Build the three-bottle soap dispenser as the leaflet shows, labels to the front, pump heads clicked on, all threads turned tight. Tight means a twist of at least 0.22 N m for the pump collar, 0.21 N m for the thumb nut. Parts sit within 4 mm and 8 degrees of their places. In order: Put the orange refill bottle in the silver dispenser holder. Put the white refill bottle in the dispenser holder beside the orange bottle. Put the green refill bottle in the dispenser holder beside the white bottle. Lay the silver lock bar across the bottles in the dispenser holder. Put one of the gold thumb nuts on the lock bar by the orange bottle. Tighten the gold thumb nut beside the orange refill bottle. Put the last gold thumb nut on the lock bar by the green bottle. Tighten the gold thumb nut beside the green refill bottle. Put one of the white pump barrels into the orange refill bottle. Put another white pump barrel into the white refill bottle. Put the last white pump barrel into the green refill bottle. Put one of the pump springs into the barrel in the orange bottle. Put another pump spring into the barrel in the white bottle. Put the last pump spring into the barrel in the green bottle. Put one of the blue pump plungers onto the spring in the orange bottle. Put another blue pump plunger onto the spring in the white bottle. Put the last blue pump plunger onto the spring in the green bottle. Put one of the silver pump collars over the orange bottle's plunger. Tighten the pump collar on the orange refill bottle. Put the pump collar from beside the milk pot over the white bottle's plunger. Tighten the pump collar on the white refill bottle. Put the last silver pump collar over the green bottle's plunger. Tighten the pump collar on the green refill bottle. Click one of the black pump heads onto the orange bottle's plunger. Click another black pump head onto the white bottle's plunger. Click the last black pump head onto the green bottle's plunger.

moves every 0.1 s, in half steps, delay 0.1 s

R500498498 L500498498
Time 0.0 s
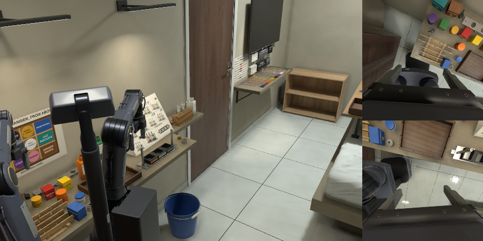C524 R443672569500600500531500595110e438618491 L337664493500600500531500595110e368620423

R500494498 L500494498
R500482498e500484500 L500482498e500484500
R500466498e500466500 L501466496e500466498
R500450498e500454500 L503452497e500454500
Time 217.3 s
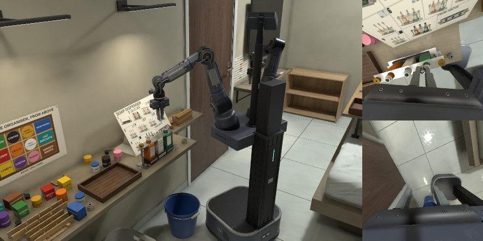C524 R644698862499600500559500419055e665604795 L462689676500600500583500556012e529597696

L486528425500478500500
L492538459500488502500
L499532485
L503516497
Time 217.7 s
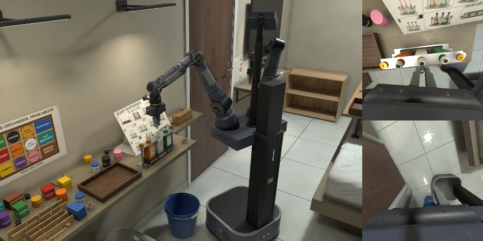C524 R644698862499600500559500419055e665604795 L458693660500600500573500568012e516603702

L503502497500500500500
hold
hold
L502500500
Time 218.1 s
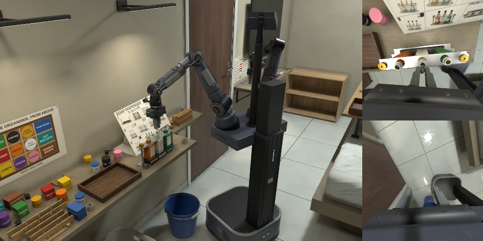C524 R644698862500600500559500419055e665604795 L458696660500600500573500569012e515604702

L500504500
L500508500
L500510500
L502512500
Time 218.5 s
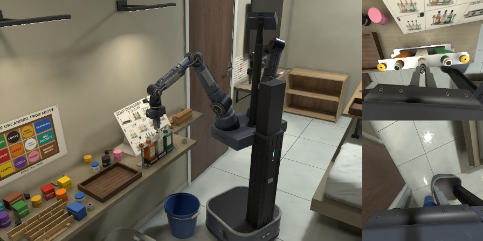C524 R644698862500600500559500419055e665604795 L458697660500600500573500569012e515604702

L502512498
L503512497
L500500498
hold
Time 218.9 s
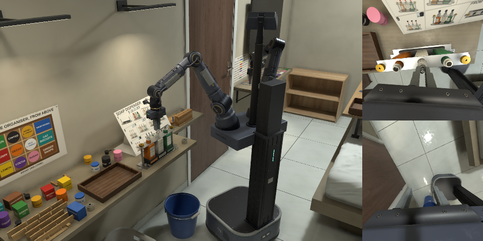C524 R644698862499600500559500419055e665604795 L458698660500600500573500569012e514605703

L500500498
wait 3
L502498498
L502494498
L502492498
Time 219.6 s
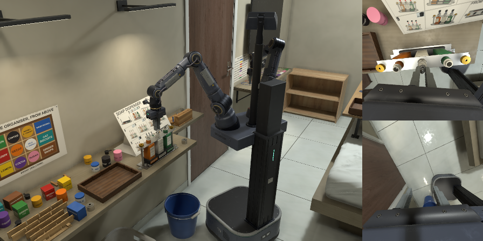C524 R644698862500600500559500419055e665604795 L458698660500600500573500569012e514605703

L501492496
L501496496
L501502496
L502508498
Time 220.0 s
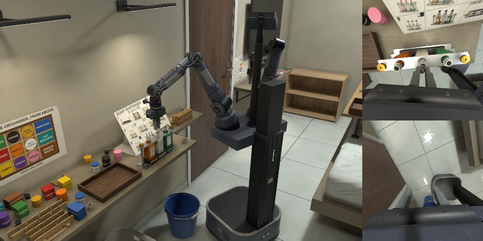C524 R644698862500600500559500419055e665604795 L458697660500600500573500569012e514604702

L502512498
L502512498
L502498498
hold
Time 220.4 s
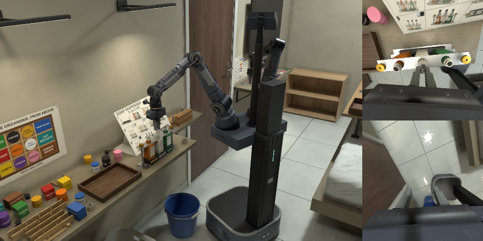C524 R644698862499600500559500419055e665604795 L458698660500600500573500569012e514605702

L500500498
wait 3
L500498498
L500496498
L500494498
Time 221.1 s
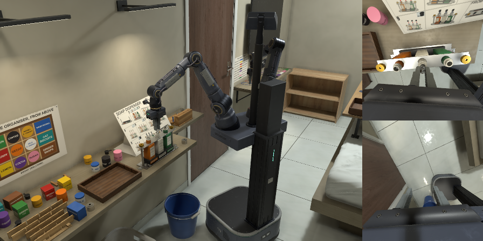C524 R644698862500600500559500419055e665604795 L458698660500600500573500569012e514605702

L500494498
hold
L500504500502500500500
L500508500
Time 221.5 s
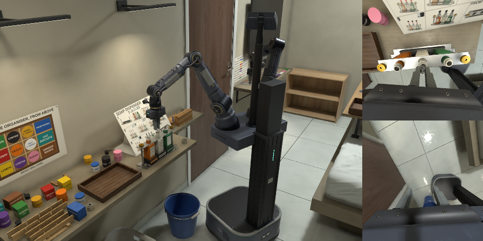C524 R644698862500600500559500419055e665604795 L458697660500600500573500569012e514604702

L500512498
L502512498
L502512498
L502510498
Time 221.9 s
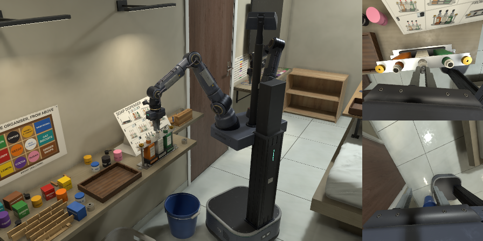C524 R644698862500600500559500419055e665604795 L458700660500600501573500569012e513605702

L502510498
L502510498
L500506498
L500502498
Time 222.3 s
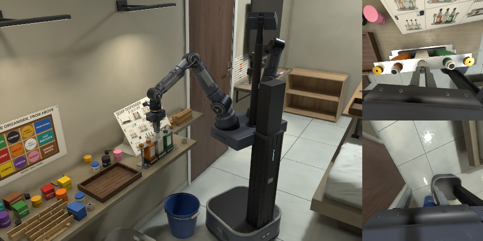C524 R644698862500600500559500419055e665604795 L458702660500600501573499569012e512606702

hold
hold
L502498498500500502513
hold
L502498498500500500500
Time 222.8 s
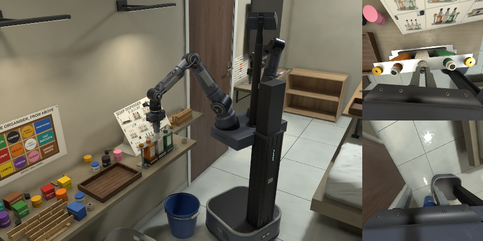C524 R644698862500600500559500419055e665604795 L458702660500600500573500569012e511606703

hold
hold
hold
L502490498
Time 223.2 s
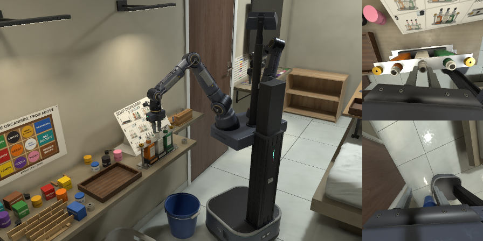C524 R644698862500600500559500419055e665604795 L458702660500600500573500569025e512606703

L502472498
L505456515500504500504
L509448543500512500500
L516460577500520500500e568464486
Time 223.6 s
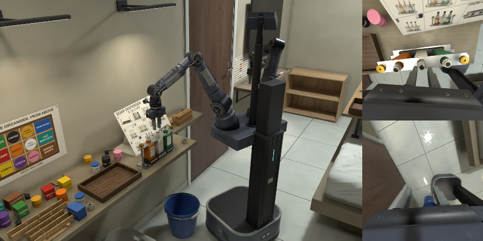C524 R644698862500600500559500419055e665604795 L458696663500600500574500567025e515604702

L522484605500528500500e570468478
L525504622500532500500e557478472
L525510628500534500500e543486471
L525510628500532500500
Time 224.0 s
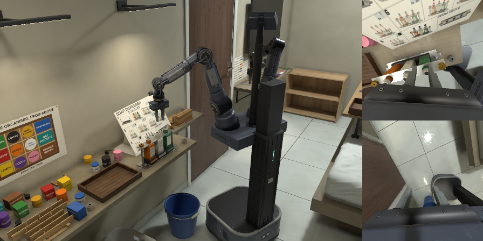C524 R644698862500600500559500419055e665604795 L462694684499600500586501551029e529597697

L525510628502532500500
L525510630502534500500
L526510626500534500500
L525510628500534500500
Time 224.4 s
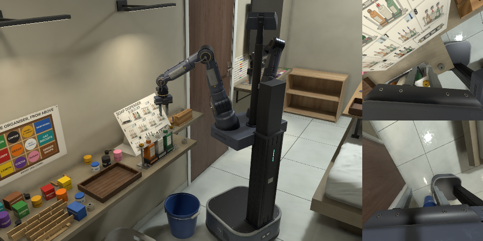C524 R644698862500600500559500419055e665604795 L467696711499600500596501530029e533596697

L526510626502532498500
L525510628502534498500
L526510626502534500500e501508578
L525510628502534500500
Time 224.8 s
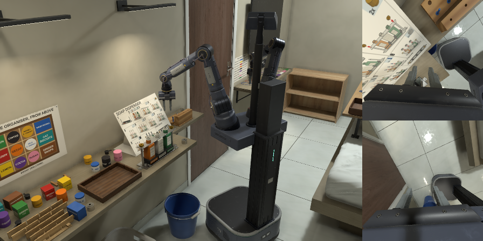C524 R644698862500600500559500419055e665604795 L472698737500600500600500506029e532596709

L525510628502534500500
L524510626500532500500
L523510628500534500500
L524510626502532500500
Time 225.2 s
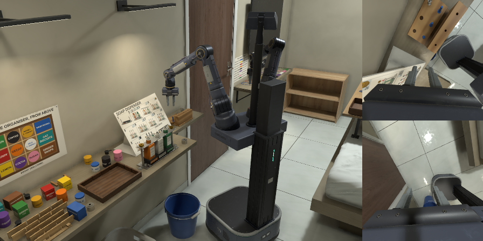C524 R644698862499600500559500419055e665604795 L477700764499600499598500483029e532600726

L522510624502532500500
L523510628502534500500e501540578
L522510626500534500500e501546578
L525514622502532498500e498550575
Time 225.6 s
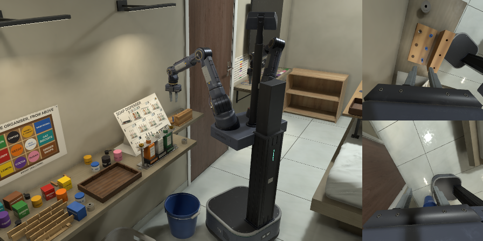C524 R644698862499600500559500419055e665604795 L481703791499600500592500460029e532606741

L522520613502530498500
L517538592502524500500
L508562555502514500500
L503582523502506500500
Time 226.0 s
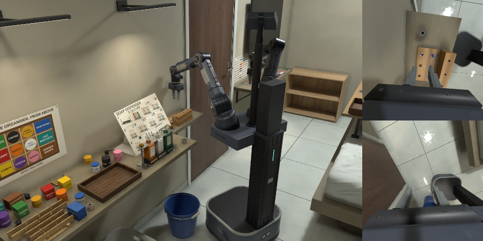C524 R644698862499600500559500419055e665604794 L485709812500600500582500443029e532617756

L499590506
L500582500
L501564496
L499540496
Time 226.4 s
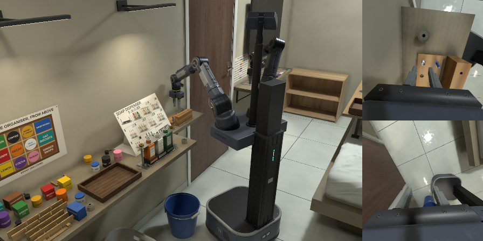C524 R644698862499600500559500419055e665604794 L486726814500600500581500442029e529625762

hold
hold
hold
hold
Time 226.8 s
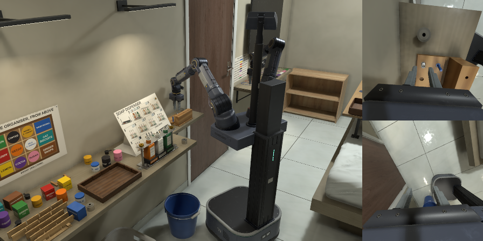C524 R644698862499600500559500419055e665604794 L485730814500600501581501442029e527628763

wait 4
L501514496
L501530496498502500500
L501540494e498526518
L501536496500500500471
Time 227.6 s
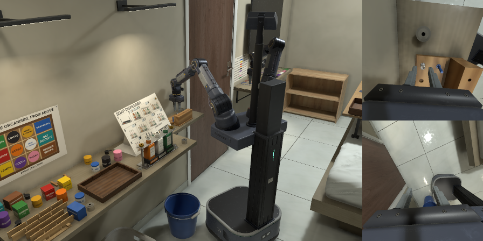C524 R644698862499600500559500419055e665604794 L486734814500600500581500441029e527629764

L501522496500500500500
hold
hold
L500498498
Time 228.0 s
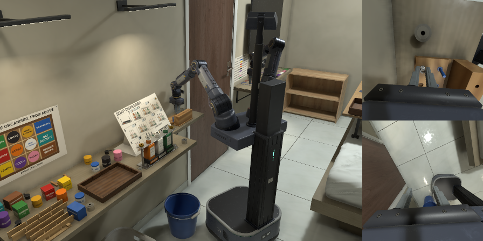C524 R644698862499600500559500419055e665604794 L486738814500600499581500441012e527632766

hold
L500496498
L500480498
L500460498
L499434496
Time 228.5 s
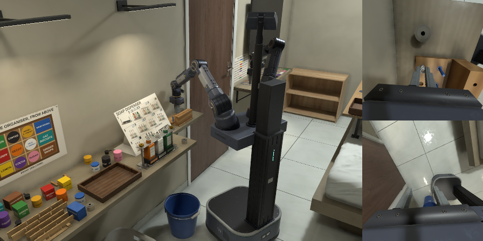C524 R644698862499600500559500419055e665604794 L486735814500600500581500441012e527631766

L499418487500498500500
L496420460500490500500
L493430429500480500500
L487448399500474500500e513438441
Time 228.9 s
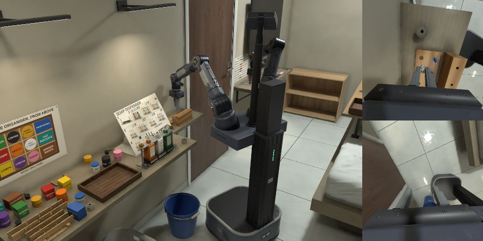C524 R645698862499600500559500419055e665604794 L485720809500600500583500445012e529622760

L484460378500468500500e510440435
L485470372498466500500e507446430
L484470368498466500500e504450425
L485470370498468500500e506456426
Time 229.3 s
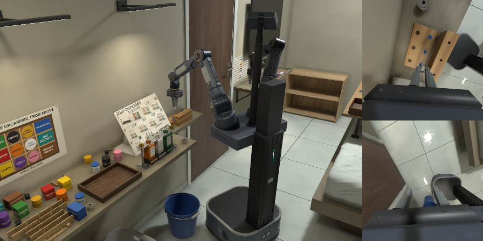C524 R644698862499600500559500419055e665604795 L482712785500600500594500465012e531609746

L485470370500466500500e506460424
L485470372500466500500
L483470369498466500500
L483470369498466500500
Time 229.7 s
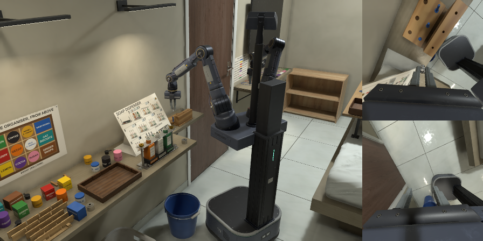C524 R644698862499600500559500419055e665604795 L479706759500600500599500488012e533601729

L483470369498466500500
L485470372500466500500
L484470374500466500500e510488408
L488474395498472500500
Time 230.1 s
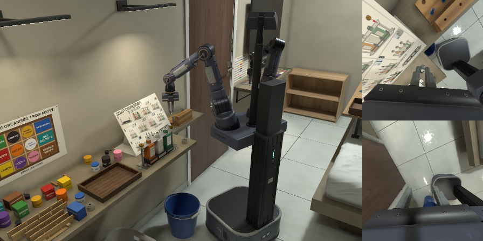C524 R644698862499600500559500419055e665604795 L476701733500600501599500512012e534596709

L490478414498478500500
L491482426498482500500
L492482423498482500500
L488478403498476500500
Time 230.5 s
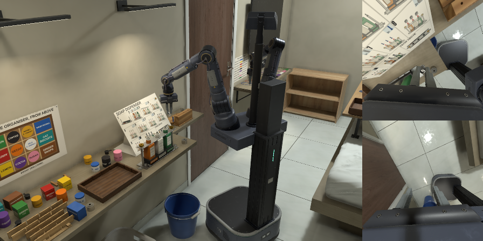C524 R644698862499600500559500419055e665604795 L474697716501600500596499527012e535596691

L483472382500468502500
L485470372500466502500
L486472374498466502500
L488488387498470500500e525516462
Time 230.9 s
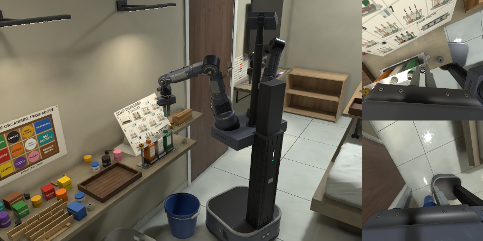C524 R644698861499600500559500419055e665604795 L471691692500600500588500547012e537604663

L488506403500474500500
L494526441500486500500
L497532477
L501522496
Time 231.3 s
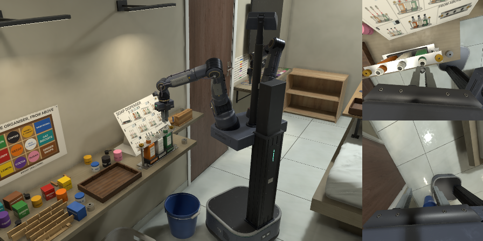C524 R644698861499600500559500419055e665604795 L470694676500600500580500560012e540607657

hold
hold
hold
L500500500500498500500
hold
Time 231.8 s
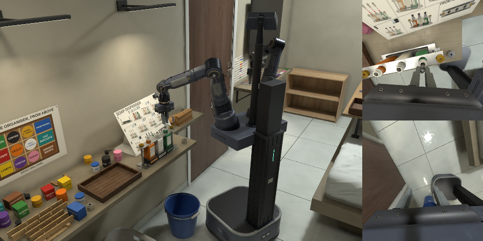C524 R644698862499600500559500419055e665604795 L470696676500600500580500560012e539607658

L500502502
L500504502
L500508502
L500510502
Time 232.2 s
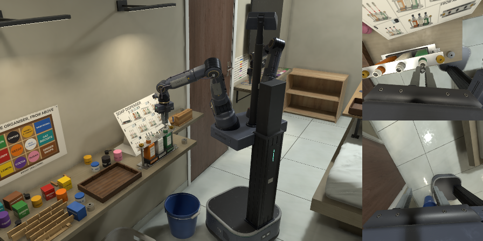C524 R644698862499600500559500419055e665604795 L469696676500600499580500560012e539607658

L500512500
L500512498
L502512498
L502500498
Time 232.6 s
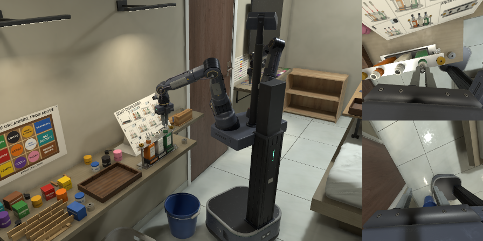C524 R644698862499600500559500419055e665604795 L469698677500600499580500560012e538607658

hold
hold
hold
hold
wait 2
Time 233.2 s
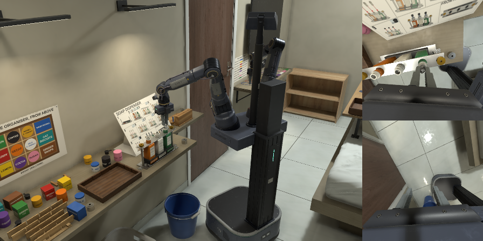C524 R644698862499600500559500419055e665604795 L469698677500600499580500560012e538607658

L500496498502500500500
L500494498
L502494498
L502494498
L502500498
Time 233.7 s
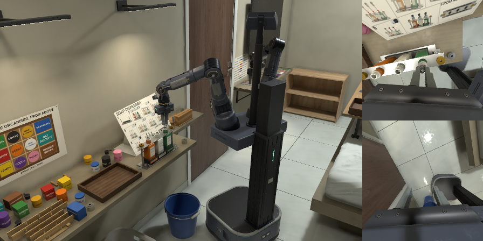C524 R644698862499600500559500419055e665604795 L469698676500600500580500560012e538607658

L502506498
L502512498
L502512498
L500512498
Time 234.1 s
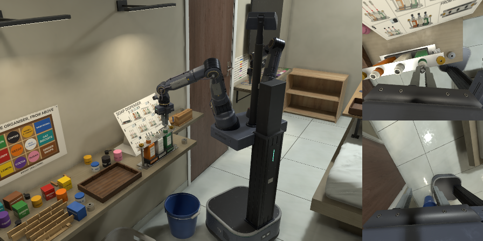C524 R644698862499600500559500419055e665604795 L469699676500600500580500560012e538607658

L500510498
L500510500
L502512500
hold
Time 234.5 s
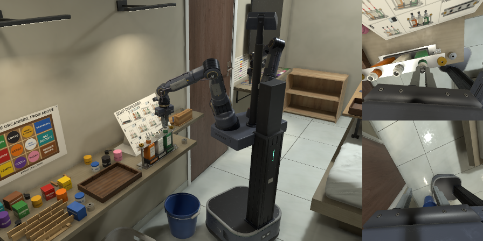C524 R644698862499600500559500419055e665604795 L469701676500600500580500560012e537608658

L502504498
L500500498
hold
L500498498500500500514
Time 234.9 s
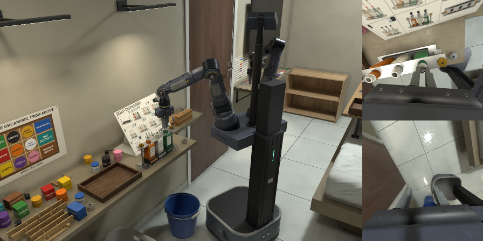C524 R644698862499600500559500419055e665604795 L469702676500600500580500560012e537608658

hold
hold
hold
hold
hold
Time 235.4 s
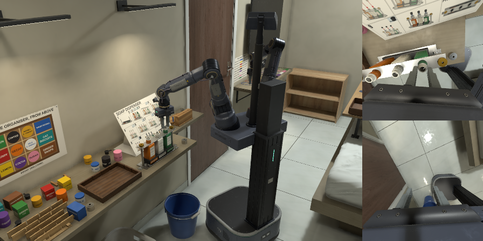C524 R644698862499600500559500419055e665604795 L469702676500600500580500560026e536608657

hold
L502488500
L502472500
L506460520
L510456549
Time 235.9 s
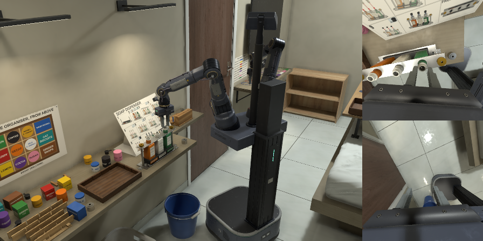C524 R644698862500600500559500419055e665604795 L470700676500600500580500560026e538607658

L517476581
L522504605
L525524622502498500500
L524530626
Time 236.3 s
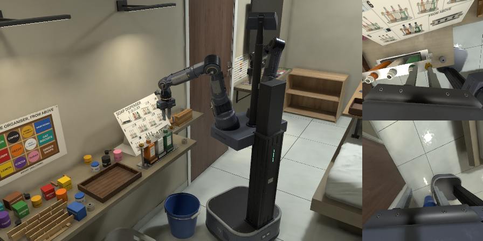C524 R644698862500600500559500419055e665604795 L472695691500600500580500560026e538603665

L523530620
L525530622500498500500
L523528622
L524530624
